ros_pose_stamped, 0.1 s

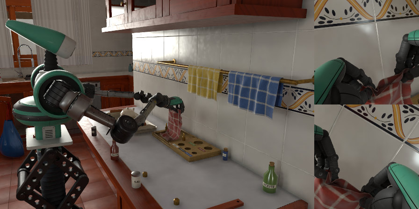R 688 -21 192, 50 26 -83, 83 15 54, 0, tips 14 44 124, 22 53 126, 4 50 125, -13 47 122, -28 49 109. L 686 65 182, 36 -63 -68, -83 12 -54, 0, tips 17 -53 119, 24 -59 127, 3 -52 125, -13 -49 122, -28 -51 109. Base. Camera -86 -1313 591, 43 87 -23, 90 -45 -1
right_pose: {position: {x: 0.6877, y: -0.0212, z: 0.1919}, orientation: {x: 0.595, y: 0.748, z: 0.268, w: 0.121}}
right_gripper: {position: 0.0000}
right_thumb: {thumb_x: 0.0143, thumb_y: 0.0436, thumb_z: 0.1239}
right_index: {index_x: 0.0220, index_y: 0.0534, index_z: 0.1265}
right_middle: {middle_x: 0.0040, middle_y: 0.0502, middle_z: 0.1248}
right_ring: {ring_x: -0.0128, ring_y: 0.0468, ring_z: 0.1217}
right_little: {little_x: -0.0279, little_y: 0.0493, little_z: 0.1092}
left_pose: {position: {x: 0.6863, y: 0.0652, z: 0.1823}, orientation: {x: 0.534, y: -0.746, z: 0.395, w: 0.042}}
left_gripper: {position: 0.0000}
left_thumb: {thumb_x: 0.0165, thumb_y: -0.0526, thumb_z: 0.1194}
left_index: {index_x: 0.0243, index_y: -0.0592, index_z: 0.1267}
left_middle: {middle_x: 0.0032, middle_y: -0.0521, middle_z: 0.1247}
left_ring: {ring_x: -0.0126, ring_y: -0.0491, ring_z: 0.1217}
left_little: {little_x: -0.0280, little_y: -0.0512, little_z: 0.1093}
base: {forward: 0.0000, left: 0.0000, turn_left: 0.000}

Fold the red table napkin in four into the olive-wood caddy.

right_pose: {position: {x: 0.6965, y: -0.0214, z: 0.1845}, orientation: {x: 0.595, y: 0.748, z: 0.269, w: 0.121}}
right_thumb: {thumb_x: 0.0202, thumb_y: 0.0805, thumb_z: 0.1022}
right_index: {index_x: 0.0183, index_y: 0.0294, index_z: 0.1152}
right_middle: {middle_x: 0.0050, middle_y: 0.0399, middle_z: 0.1193}
right_ring: {ring_x: -0.0127, ring_y: 0.0476, ring_z: 0.1217}
right_little: {little_x: -0.0278, little_y: 0.0496, little_z: 0.1091}
left_pose: {position: {x: 0.6938, y: 0.0666, z: 0.1759}, orientation: {x: 0.536, y: -0.745, z: 0.394, w: 0.036}}
left_thumb: {thumb_x: 0.0205, thumb_y: -0.0750, thumb_z: 0.1056}
left_index: {index_x: 0.0193, index_y: -0.0336, index_z: 0.1158}
left_middle: {middle_x: 0.0044, middle_y: -0.0443, middle_z: 0.1203}
left_ring: {ring_x: -0.0126, ring_y: -0.0495, ring_z: 0.1216}
left_little: {little_x: -0.0279, little_y: -0.0512, little_z: 0.1093}
base: {forward: -0.0001, left: -0.0001, turn_left: 0.000}
